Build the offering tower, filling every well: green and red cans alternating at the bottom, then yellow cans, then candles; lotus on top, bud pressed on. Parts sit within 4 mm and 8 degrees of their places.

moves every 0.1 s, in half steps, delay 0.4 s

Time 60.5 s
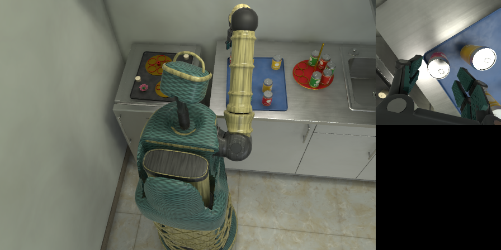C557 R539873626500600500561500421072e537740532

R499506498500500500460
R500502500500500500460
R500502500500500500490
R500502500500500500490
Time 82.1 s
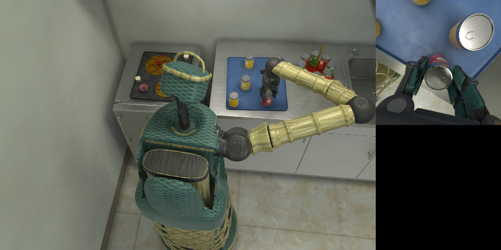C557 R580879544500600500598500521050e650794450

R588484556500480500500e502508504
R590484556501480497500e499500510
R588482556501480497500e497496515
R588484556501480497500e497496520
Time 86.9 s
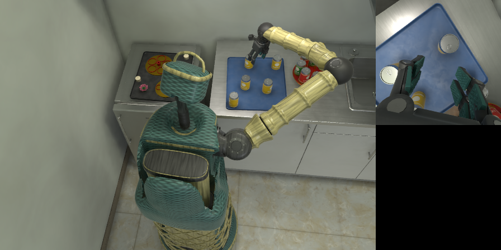C557 R566864601490598517584499554065e632777491

R394514531511504508500e451488557
R394512531511502508500e446492559
R396512530513502507500e442490557
R396514530513504507500e438488557
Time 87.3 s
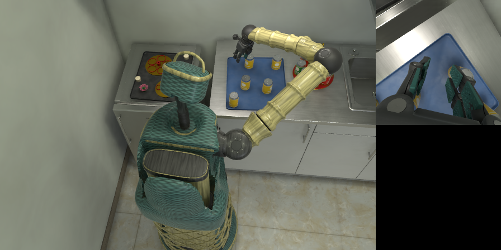C557 R544866608485596525585500552043e623774504

R396514530511504508500e433490557
R394512531511502508500e431492556
R395512533513502507500e425492555
R394512531513502507500e422494554
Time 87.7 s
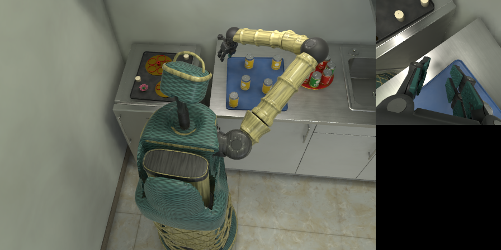C557 R521869614482593532586499550043e611771517

R394512531513502507500e422498552
R396512530513504507500e420500549
R396512530511504508500e417504548
R396512530510502506500e416510546
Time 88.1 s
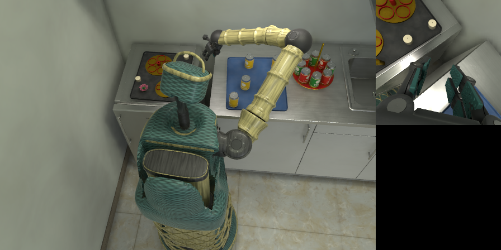C557 R499872621479589540588500548043e595769529

R395512533512502505500e418516545
R394514531513504507500e417522544
R394512531513504507500e417524541
R396512530513502507500e418530538
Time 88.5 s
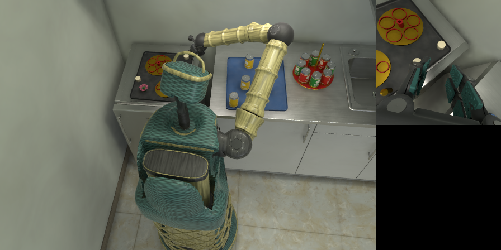C557 R476875627476585547589500546043e578769540

R397512532512502505500e418530534
R396514530512502505500e415536533
R396512530509502504500e413538529
R398516531506502503500e414540527
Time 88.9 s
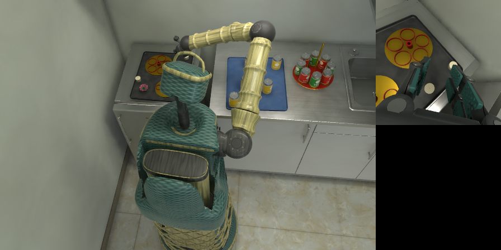C557 R453878634474580554590500544043e559773550

R412526528506502503500e423542522
R434538521e435544520
R461546512e461544517
R485546506503500501500e483540514
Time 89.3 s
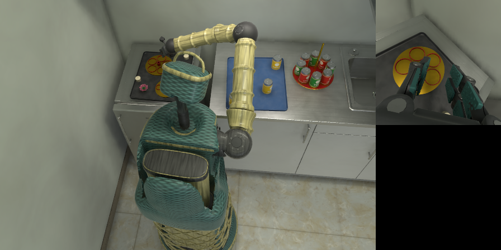C557 R431881640472575559590500543043e541780557

R496532502
hold
hold
hold
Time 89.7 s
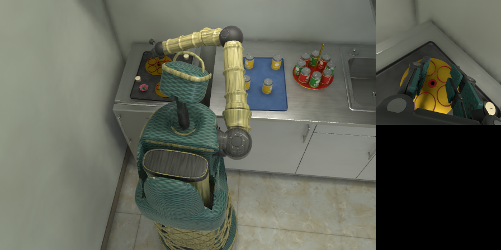C557 R416888645472574561591500542043e527789561

hold
hold
R503500501
hold
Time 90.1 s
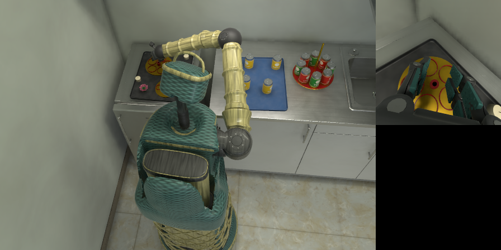C557 R415892645472573562591500542043e526792562

hold
hold
R500518500
R501538502
R501550502
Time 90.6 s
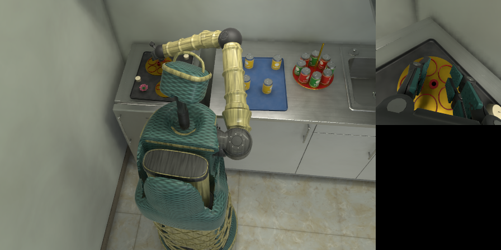C557 R416892645472573562591500542043e527792562

R501548502
R500534500
R500520500500500500460
R500510500500500500460
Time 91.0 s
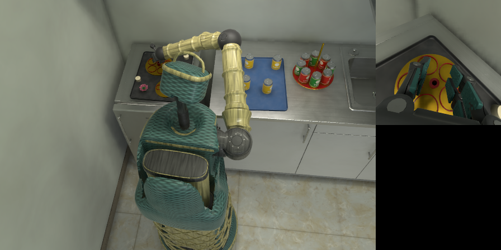C557 R416896645472573562591500542043e526794563

R500506500500500500460
R499504498500500500477
hold
hold
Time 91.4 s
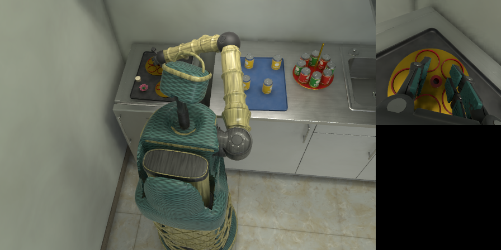C557 R416905646471573562591500542033e525800564

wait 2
R499478498
R504452498e510468492
R519422497e526446486
R536410491e541432480
R559412486500502500500e559428474
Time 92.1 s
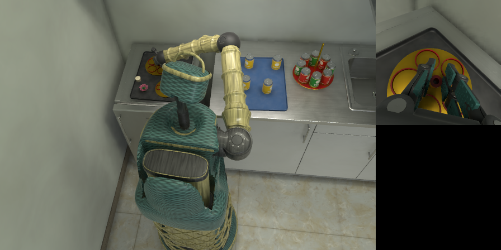C557 R416905646471573562591500542023e525800564

R577426483500504500500e572438474
R591442482500506500500e580446472
R599454480498510501500e581452469
R602462478498512501500e580458467
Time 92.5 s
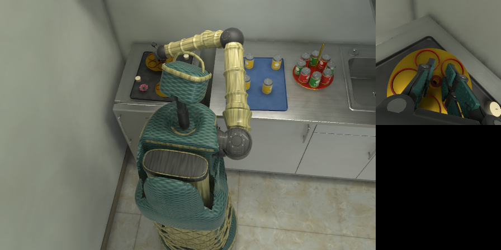C557 R420891645472573562591500542023e530790561

R605462479499514498500e578462464
R605464479499516498500
R604466477500516500500
R605464479500518500500
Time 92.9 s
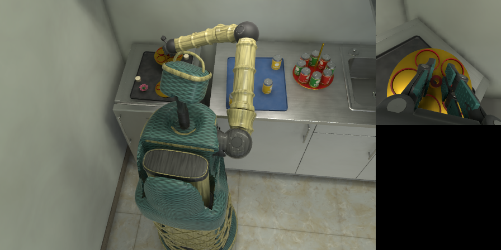C557 R438878641474573563593500537023e547778555

R606464476499518498500e571468454
R604464477499516498500
R605466479500518500500
R603466480498518501500
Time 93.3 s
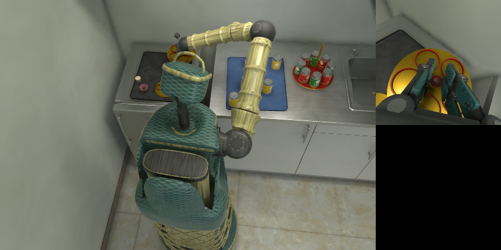C557 R461870636481573566596500527023e564770547

R604464477499518498500e568476444
R604464477499516498500
R604464477500518500500
R605466479500518500500
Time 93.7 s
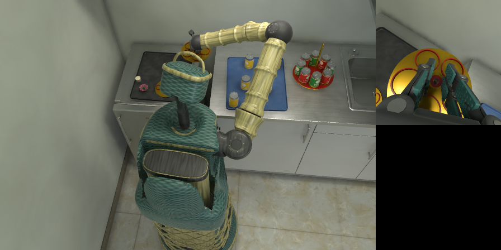C557 R480863632489573568599500517023e579763536

R604464477499518498500e560486435
R604464477499518498500
R606466476500518500500
R605464479500516500500e556494432
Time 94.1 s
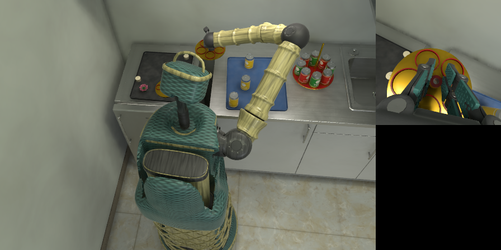C557 R505855626498573569600500502023e593759524

R602462478500516500500e555500433
R604466477499518498500e550500434
R605464479499518498500
R604464477500518500500
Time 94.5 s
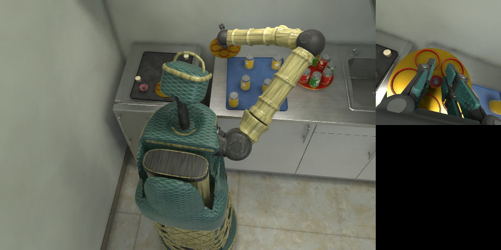C557 R528848621507573568599500490023e606756509

R604464477500518500500e543506433
R604464477499518498500e542510436
R605464479500518500500e539514438
R604464477500518500500e534512438
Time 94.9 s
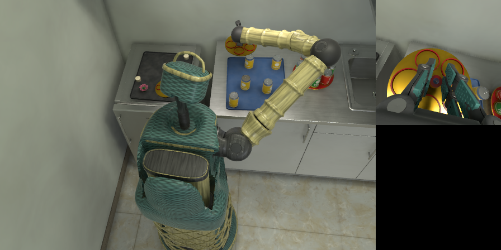C557 R550840617515573567598500478023e617756495

R604464477500518500500e531514440
R602462478499518498500e528514443
R604464477499518498500e527516446
R602464478499518498500e527516449
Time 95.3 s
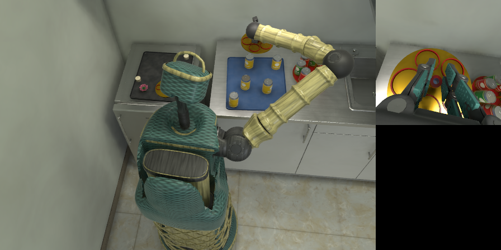C557 R570834612522573565595500468023e626758480

R604464477500518500500
R604464477500518500500
R602462478499516498500e518518458
R602464478499516498500e518522463
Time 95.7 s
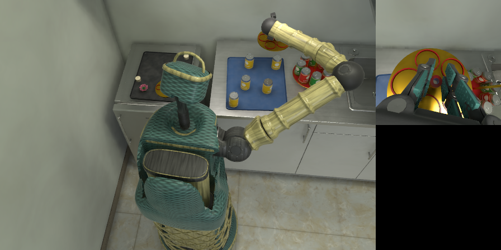C557 R592826608530573561590500456023e633762467

R602464478502514499500e516520464
R602466478502512499500e516520464
R604468477499510498500e517524468
R599484477499508498500e518530470
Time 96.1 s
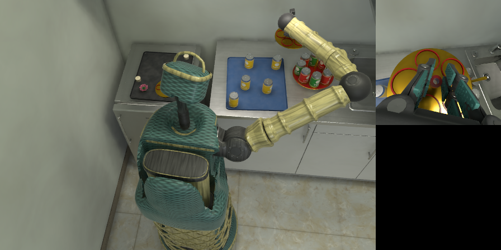C557 R617818602538573556583500444023e638766457

R590500480e517532472
R567522486e516532480
R544540489e516532487
R520550496e512528493
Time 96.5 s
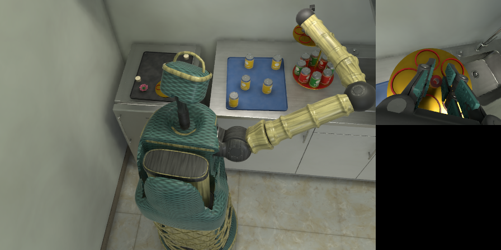C557 R640811597542573553578500437023e642771449

R504548498500502500500e509520500
R497528499
R497508499
hold
